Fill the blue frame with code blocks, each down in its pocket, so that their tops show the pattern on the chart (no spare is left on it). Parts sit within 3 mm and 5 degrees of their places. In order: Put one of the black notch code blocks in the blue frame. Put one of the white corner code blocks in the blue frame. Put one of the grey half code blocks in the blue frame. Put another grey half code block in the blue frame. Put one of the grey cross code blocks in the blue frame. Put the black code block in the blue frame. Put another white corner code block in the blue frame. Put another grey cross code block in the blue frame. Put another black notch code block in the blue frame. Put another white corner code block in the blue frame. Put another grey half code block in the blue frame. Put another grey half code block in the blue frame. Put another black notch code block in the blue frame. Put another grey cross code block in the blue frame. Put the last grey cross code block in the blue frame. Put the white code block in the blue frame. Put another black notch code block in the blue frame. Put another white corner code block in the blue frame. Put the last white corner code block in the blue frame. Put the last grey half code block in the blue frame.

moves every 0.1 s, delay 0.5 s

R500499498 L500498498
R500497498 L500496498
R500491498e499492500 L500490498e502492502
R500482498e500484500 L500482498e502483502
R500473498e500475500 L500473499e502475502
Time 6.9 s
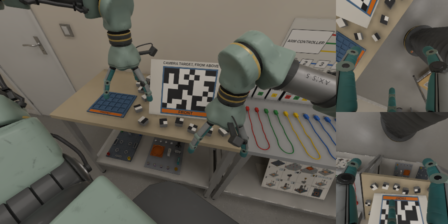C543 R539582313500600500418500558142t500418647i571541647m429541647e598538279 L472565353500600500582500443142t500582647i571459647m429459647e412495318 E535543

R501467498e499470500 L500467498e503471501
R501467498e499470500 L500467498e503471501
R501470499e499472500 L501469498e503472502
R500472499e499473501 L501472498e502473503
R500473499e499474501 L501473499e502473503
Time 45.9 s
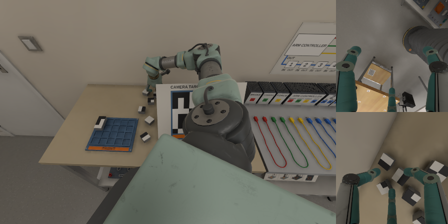C550 R486646429501591540499540409060t500462647i533519646m467519647e541564371 L385562189500600500548500588142t500582647i571459647m429459647e426493132 E438550

hold
hold
R500498497
R499498497
hold
R500498499
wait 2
R501505499
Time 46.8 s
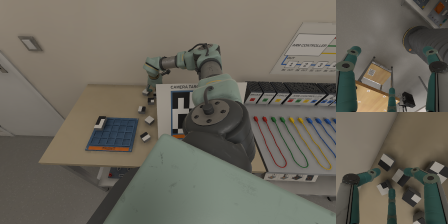C550 R486646429501591541499541409060t500462647i533519646m467519647e541564371 L385562189500600500548500588142t500582647i571459647m429459647e426493132 E438550

R501511499
R501516499
R500517500t500502500i498499500m502499500
R500514499t500504499i496498499m505498499
R500511499t500503500i497499500m503499500
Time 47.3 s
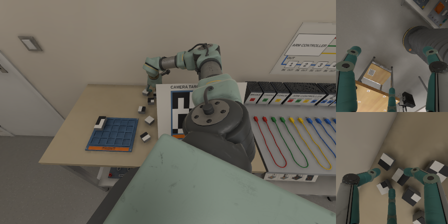C550 R486646428501591541499541409060t500462647i533519646m467519647e541564371 L385562189500600500548500588142t500582647i571459647m429459647e426493132 E438550

R501506499t500502500i498499500m502499500
Rt500504499i496497499m504497499
R501500498t500504500i497498500m504497500
R501499498t500504500i497498500
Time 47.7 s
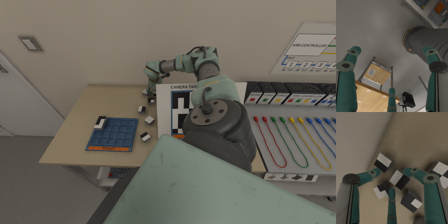C550 R486652429501591541499541409059t500463647i533519646m468519647e540567371 L385562189500600500548500588142t500582647i571459647m429459647e426493132 E438550

R500499497t500503501i497499501m503498501
R500498497t500504500i497498500m500501500
R500496497t500501500i498499500m502499499
R501492498t500502499i495498498m506498498
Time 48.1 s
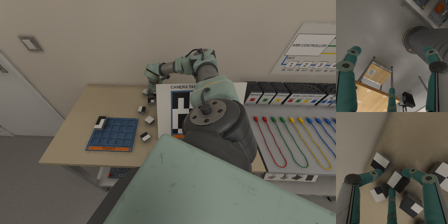C550 R486654428501591541499541409049t500467646i529516646m472516646e539568370 L385562189500600500548500588142t500582647i571459647m429459647e426493132 E438550

R501483499m506497498
R501474499t500503499i494497498m507497498
R501468499
R501468499
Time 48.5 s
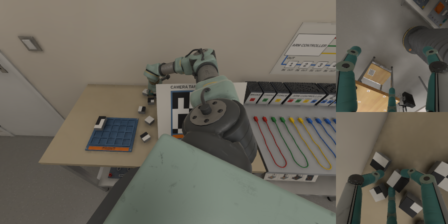C550 R486654428501591541499541409044t500472646i527515647m473515647e539568370 L385562189500600500548500588142t500582647i571459647m429459647e426493132 E438550

R501477499
hold
hold
hold
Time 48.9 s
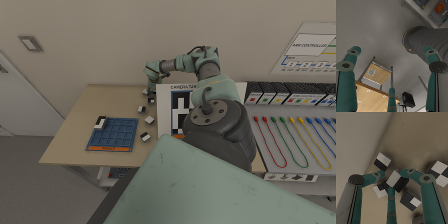C550 R486649428501591541499541409041t500474645i527514646m474513646e540566370 L385562189500600500548500588142t500582647i571459647m429459647e426493132 E438550

hold
hold
R495496493498498499500
R489494487496494498500
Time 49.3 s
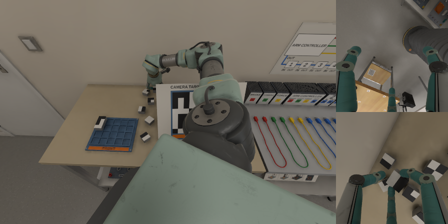C550 R486642428501591541499541409040t500475645i527513646m474513646e543563371 L385562189500600500548500588142t500582647i571459647m429459647e426493132 E438550

R480493479493489496500i494499499
R474492472491485495500
R465491464488481494500
R460490459486477494500
R454490453484474494500
R451491450483471494500
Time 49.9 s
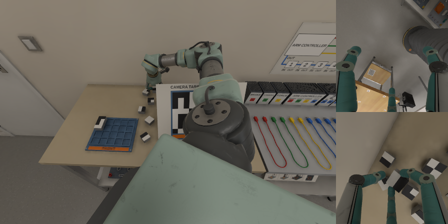C550 R484641426501592539501539408040t500475645i527513646m474513646e542563371 L385562189500600500548500588142t500582647i571459647m429459647e426493132 E438550

R449492447483470496500
R448493447483469497500
R448495446488469498500
R448496446494469500500
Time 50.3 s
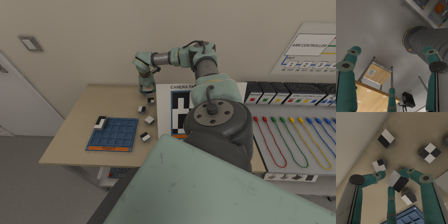C550 R473639415500596526523526406040t500475645i527513646m474513646e535563372 L385562189500600500548500588142t500582647i571459647m429459647e426493132 E438550

R449499445503469505500
R450500445510469510500
R451502444515469513500
R451504444517470514500
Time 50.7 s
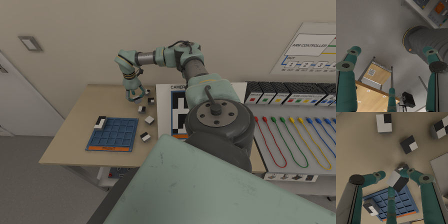C550 R456637397500600506556505417040t500475645i527513646m474513646e522563372 L385562189500600500548500588142t500582647i571459647m429459647e426493132 E438550

R453505447517472513500
R457506451516475511500
R463506459515479509500
R469505465513482507500
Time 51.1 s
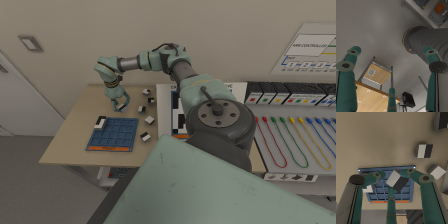C550 R437637379495600505583507444040t500475645i527513646m474513646e510565370 L385562189500600500548500588142t500582647i571459647m429459647e427493132 E438550

R477504473511486505500e475504489
R483503479509489504500
R489501486506493503500
R493501490504495502500
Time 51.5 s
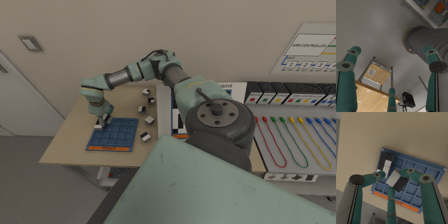C550 R420639361476595520593529479040t500475645i527513646m474513646e501569368 L385562189500600500548500588142t500582647i571459647m429459647e426493132 E438550

R497500494
hold
R500499499
hold
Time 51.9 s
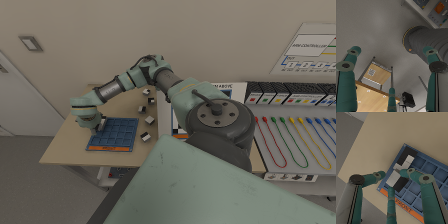C550 R410641351465589528593536501040t500475645i527513646m474513646e492571364 L385562189500600500548500588142t500582647i571459647m429459647e427493132 E438550

hold
hold
hold
R501498500501500500500
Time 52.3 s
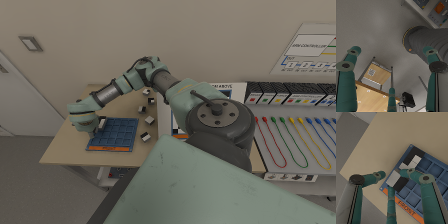C550 R407642348462588530592538507040t500475645i527513646m474513646e490571363 L385563189500600500548500588142t500582647i571459647m429459647e426493132 E438550

R502502500
R502508500501500499500
R503514500501500499500
R502516500501500499500
R502515501
R502513502
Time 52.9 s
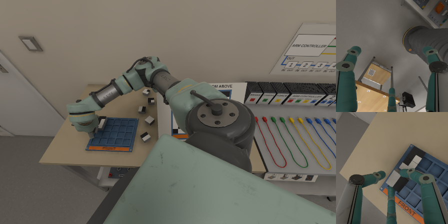C550 R407642348462588530592537507040t500475645i527513646m474513646e490572363 L385563189500600500548500588142t500582647i571459647m429459647e426493132 E438550

R502510502
R501507502
R501504500
R502503499
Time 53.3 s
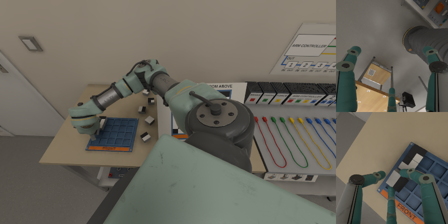C550 R407647348463588531593536507040t500475645i527513646m474513646e489574362 L385563189500600500548500588142t500582647i571459647m429459647e426493132 E438550

R502503499
R501502499
Ri495499499
R500499500t500497501i497501500m502501500
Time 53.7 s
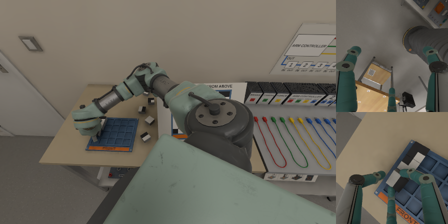C550 R407651349463588531593536507040t500475645i527513646m474513646e489576361 L385563189500600500548500588142t500582647i571459647m429459647e426493132 E438550

R500499500t500489501i504505500m495505500
Rt500488501i506506500m493506500
Ri506505500m493506501
hold
